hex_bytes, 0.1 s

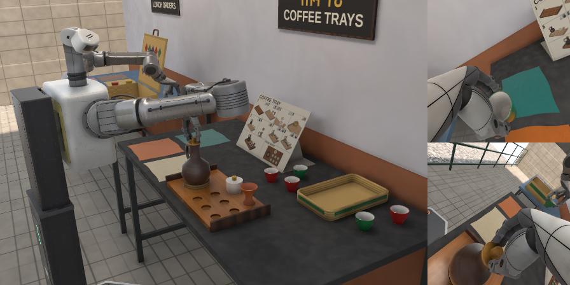R -109 599 1626, 5 100 -2, -64 4 76, 34, tips 14 24 134, 25 73 135, 7 75 135, -11 45 64. L -237 584 2147, 1 100 0, -70 1 -71, 49, tips 13 -17 134, 26 -82 135, 6 -83 135, -11 -47 60. Base. Camera 828, -1 36 93, 100 4 0

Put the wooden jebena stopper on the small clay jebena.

8008008008008008008CF80080080080080D8018008008008007FB80D800800800800800800AA8800800800800800800800800800800800800800800800
